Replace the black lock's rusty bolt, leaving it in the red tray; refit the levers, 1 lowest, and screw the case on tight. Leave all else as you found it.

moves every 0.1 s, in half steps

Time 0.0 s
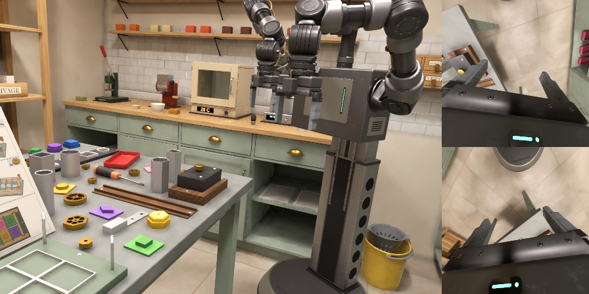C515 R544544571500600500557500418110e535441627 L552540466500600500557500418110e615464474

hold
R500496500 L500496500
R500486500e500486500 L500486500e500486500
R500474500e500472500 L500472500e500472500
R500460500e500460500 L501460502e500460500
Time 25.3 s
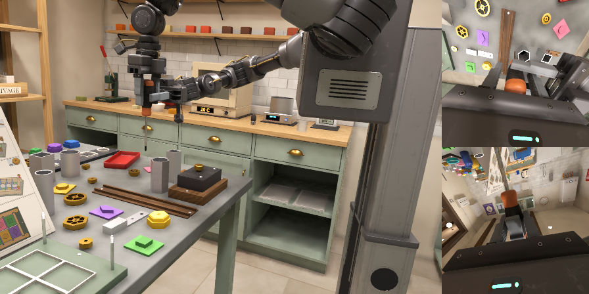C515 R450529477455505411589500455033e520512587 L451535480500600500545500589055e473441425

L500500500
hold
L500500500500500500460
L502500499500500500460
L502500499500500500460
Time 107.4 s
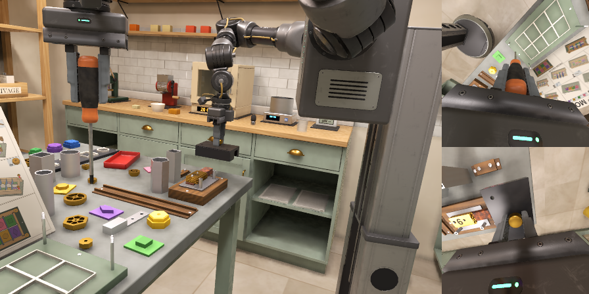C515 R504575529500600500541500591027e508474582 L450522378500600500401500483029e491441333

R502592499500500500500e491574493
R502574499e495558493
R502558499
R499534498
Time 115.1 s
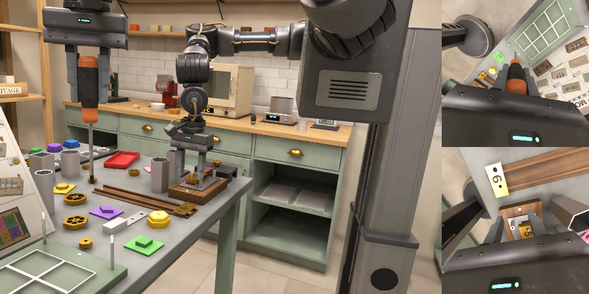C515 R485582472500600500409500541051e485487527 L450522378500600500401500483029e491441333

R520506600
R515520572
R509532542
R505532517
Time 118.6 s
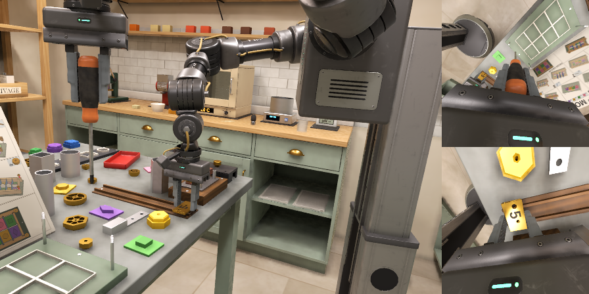C515 R484598451500600500409500541039e488499504 L451522378500600500401500483029e491441334

R501502502501500502512
hold
hold
hold
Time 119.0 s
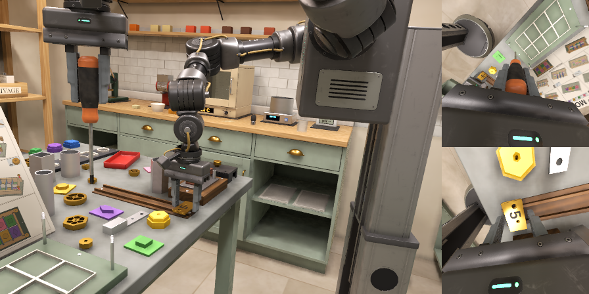C515 R484598451500600500409500541051e488499504 L450522378500600500401500483029e491441334

R500494500
R501488502
R501474513
R500454530
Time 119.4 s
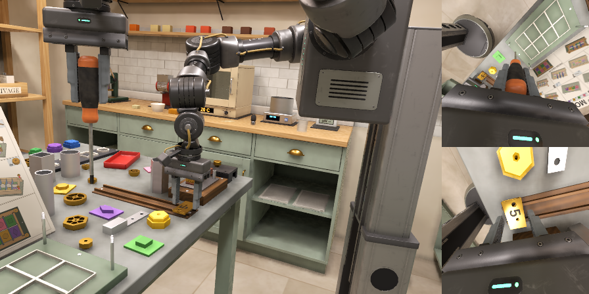C515 R484595452500600500409499541051e487498505 L450522378500600500401500483029e491441334

R501440554
R502434579
R509446600
R515464615
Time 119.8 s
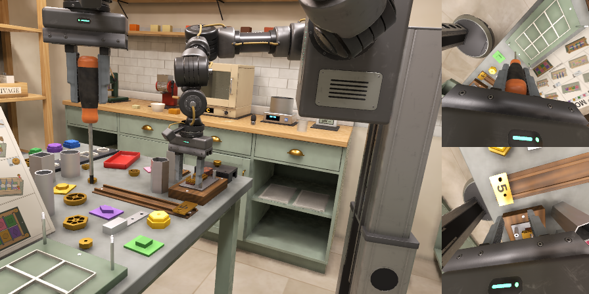C515 R484583467499600500409499541051e485488521 L450522378500600500401500483029e491441333

R521488613
R521510597
R516526569
R509534537
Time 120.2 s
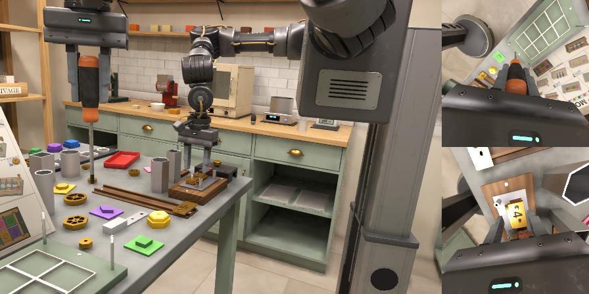C515 R488584487499600500409499541051e487488541 L451522378500600500401500483029e491441333

R503532514
R499522503e500512496
R500512500e499502498
hold
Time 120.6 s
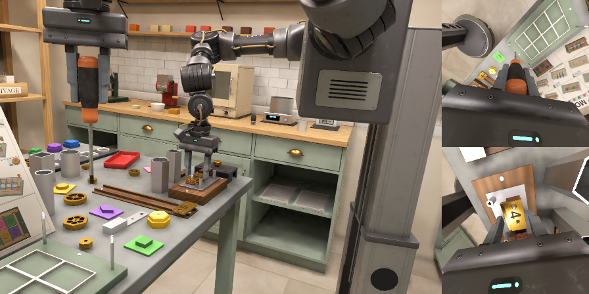C515 R488589488500600500409500541051e488491542 L450522378500600500401500483029e491441334

hold
R501500502500498500460
R500500500500498500460
R500500500500500500460
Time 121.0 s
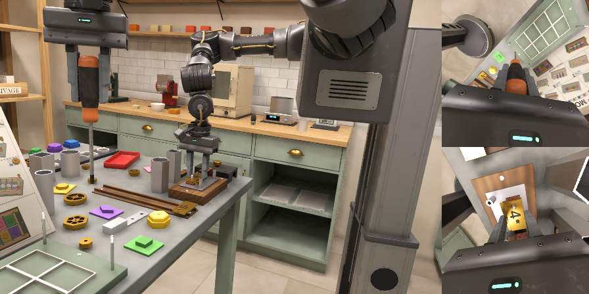C515 R488589489499600500409499540035e488491542 L450522378500600500401500483029e491441334

R504500498499500498465
hold
R502496499
R502490499
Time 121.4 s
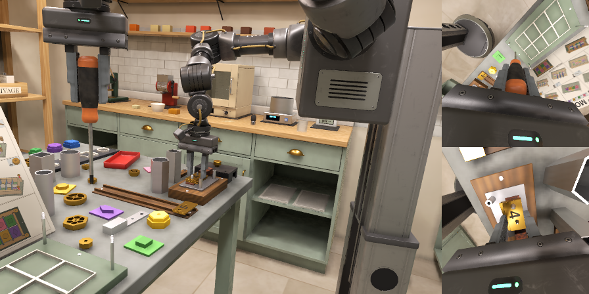C515 R488589489500600500409500540035e488491542 L450522378500600500401500483029e491441334

R502478499
R501468497
R497464486
R485466474
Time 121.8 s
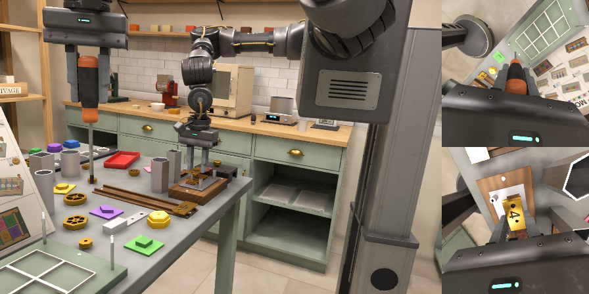C515 R488583488500600500409500540035e487487542 L450522378500600500401500483029e491441334

R468478444
R450494415
R440520397
R438538396
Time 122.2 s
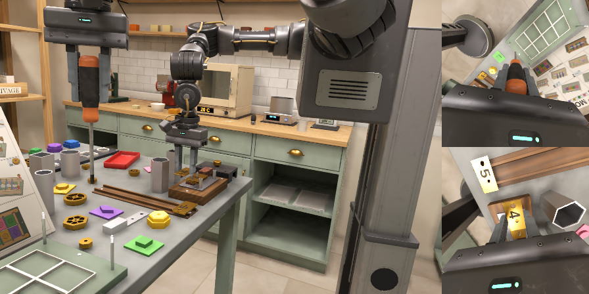C515 R479582472501600500409501540035e485486526 L451522378500600500401500483029e491441334

R446554412
R459564437
R477562464
R490550487
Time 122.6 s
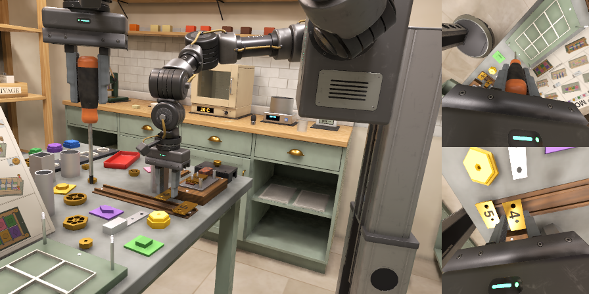C515 R470594458501600500409501540035e486496509 L450522377500600500401500483029e491441334

R497532497
R500518500
R500506500
hold
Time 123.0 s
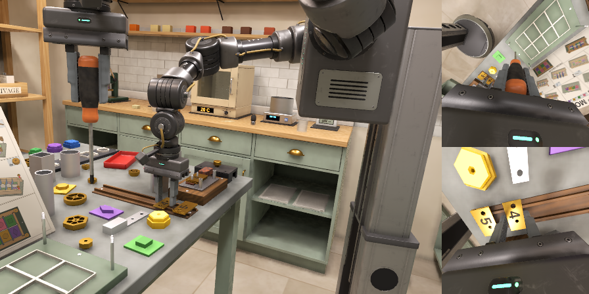C515 R470598457500600500409500540035e487499507 L451522378500600500401500483029e491441334

hold
hold
R501502502500500500516
hold
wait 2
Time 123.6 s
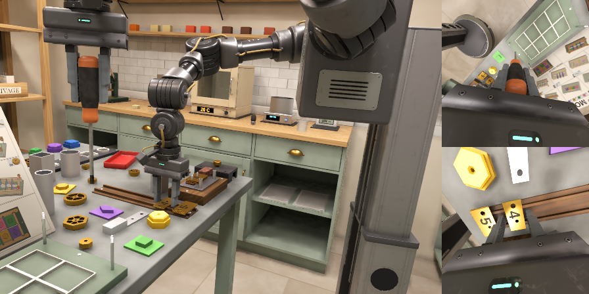C515 R470598457500600500408500540051e487499507 L451522378500600500401500483029e491441334

hold
hold
R500496500
R501490502
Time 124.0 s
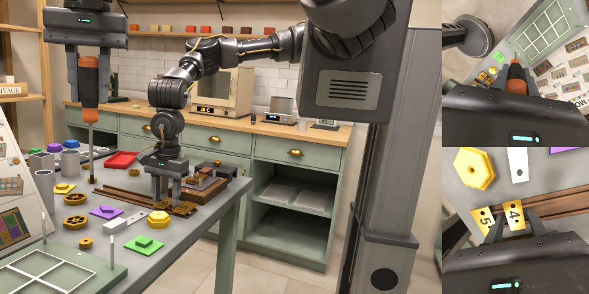C515 R470598457500600500409500540051e487499507 L450522378500600500401500483029e491441334

R506472510
R515450522
R528434542
R542432565
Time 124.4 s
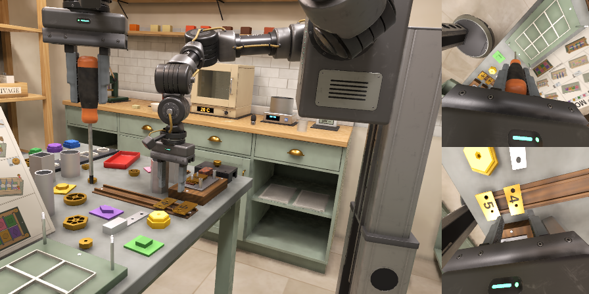C515 R474588463500600500409500540051e485492514 L450522378500600500401500483029e491441334

R552444584e497450592
R558464599e504466600
R557490597
R550514585
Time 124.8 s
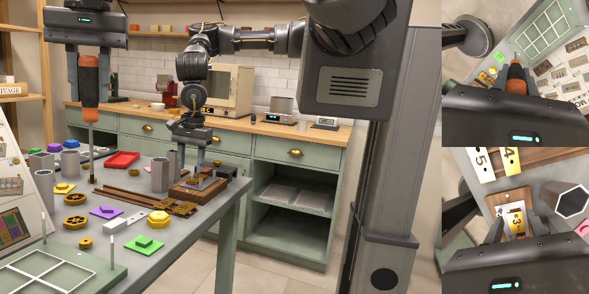C515 R485582482499600500409499540051e486485535 L451522378500600500401500483029e490440333

R535530559
R517538532
R506534510
R503524501
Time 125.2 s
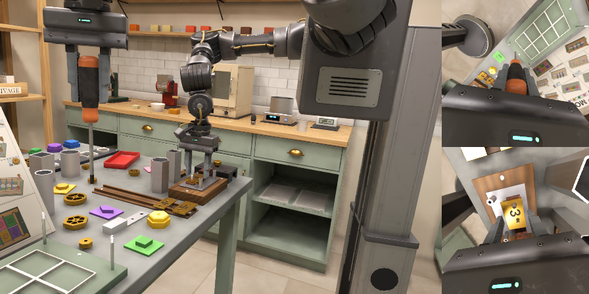C515 R488589489500600500409500540051e488491542 L450522378500600500401500483029e490440333

R500512500
hold
hold
hold
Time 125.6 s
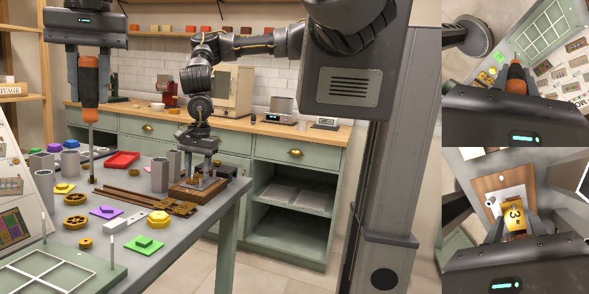C515 R488590489500600500409500540051e488492542 L451522378500600500401500483029e490440333

hold
R500500500500500500460
R500500500500500500460
R500500500500500500460
R498500501500502500490
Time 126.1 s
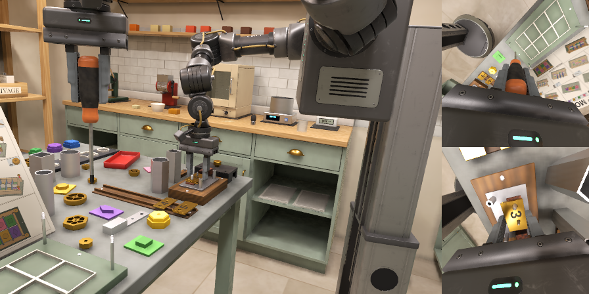C515 R489590488500600500409500540042e488492542 L451522378500600500401500483029e490440333

R498498501500500500490
R498494501500500500490
R498488501
R498478501
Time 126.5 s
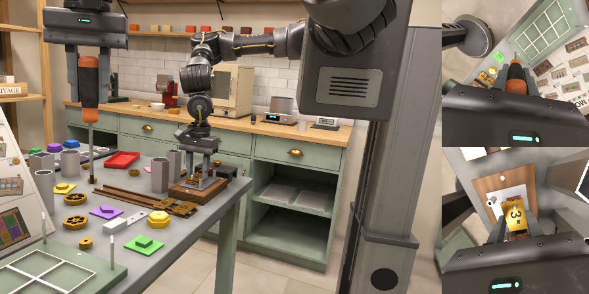C515 R489589488501600500409501541042e488491542 L450522378500600500401500483029e490440333

R497470499
R493464494
R489462483
R475472454
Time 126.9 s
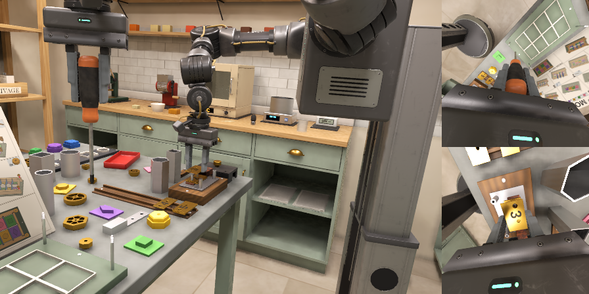C515 R487582487500600500409500541042e487486541 L450522378500600500401500483029e490440333

R457486422
R441510399
R435530390
R443550403
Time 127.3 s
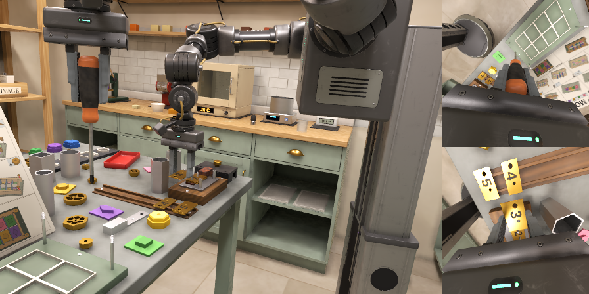C515 R476583468501600500409501541042e485488522 L450522378500600500401500483029e490440333

R454562424
R472562458
R487552484
R497536499499500503500
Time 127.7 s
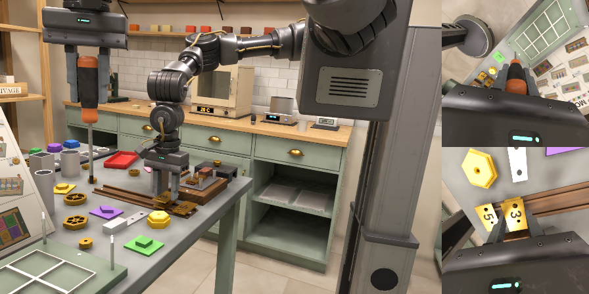C515 R470595457501600500409501541042e487497508 L450522378500600500401500483029e490440333

R500518500
R500508500
hold
hold
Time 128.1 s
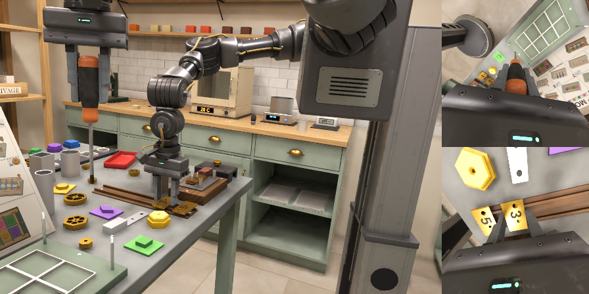C515 R470598457500600500409500541042e487498507 L450522378500600500401500483029e490440333

R501500502500500500510
R501500502500500500509
hold
hold
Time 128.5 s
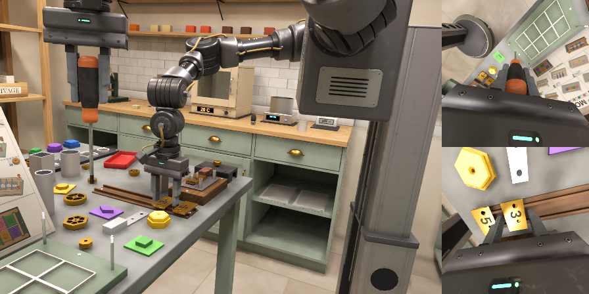C515 R470598457500600500409500541051e487498507 L450522378500600500401500483029e490440333

R502496499
R503490501
R506472510
R516450524
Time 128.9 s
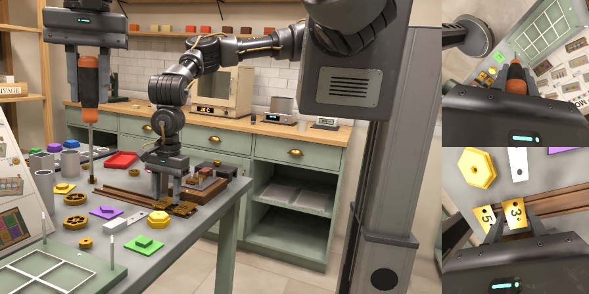C515 R470595458500600500409500541051e487497509 L450522378500600500401500483029e490440333

R529436544
R543434567
R554448588e497458598
R560468603e505468606
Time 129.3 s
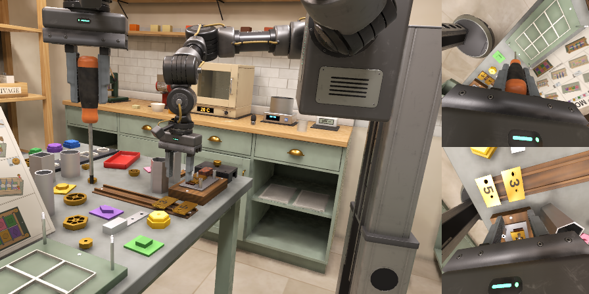C515 R478583470499600500409500541051e485488525 L450522378500600500401500483029e490440333

R556494598
R547516582
R534534555
R518540527
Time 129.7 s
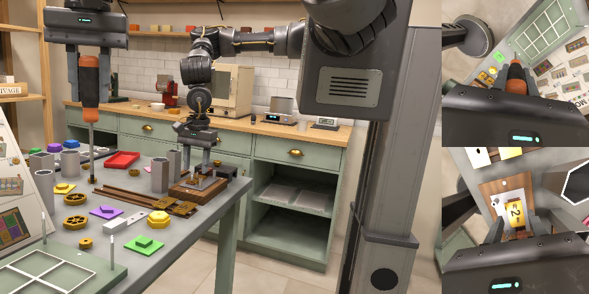C515 R488585487500600500409500541051e487488541 L451522378500600500401500483029e490440333

R506536508
R501526502
R500512500
R502504499
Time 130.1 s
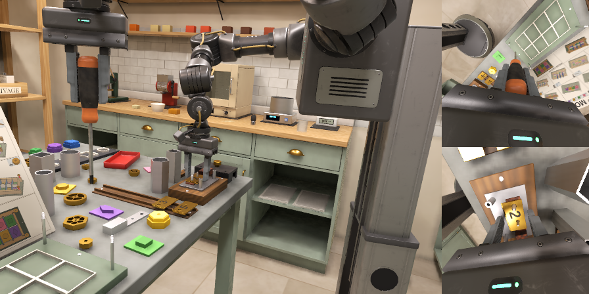C515 R488590488500600500409500541051e488493542 L450522378500600500401500483029e490440333

hold
hold
hold
R500500500500500500460
R500500500500500500460
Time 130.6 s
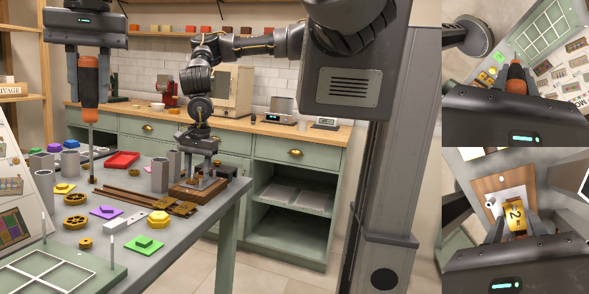C515 R488590488500600500409500541050e488493542 L450522378500600500401500483029e490440333

R500500500500500500460
R501500502500500500460
R502500499500500500490
R502500499500500500490
